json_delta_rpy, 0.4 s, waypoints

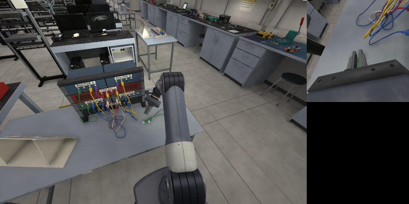R 554 -17 91, -33 62 -71, 88 47 1, 9. Base. Head -20 45. Camera 19 125 753, 66 -24 -71, -34 -94 0

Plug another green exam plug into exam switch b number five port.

{"arm": {"position": {"x": -0.2, "y": -7.0, "z": -11.9}, "rotation": {"roll": 0.0, "pitch": 0.1, "yaw": 2.5}}}
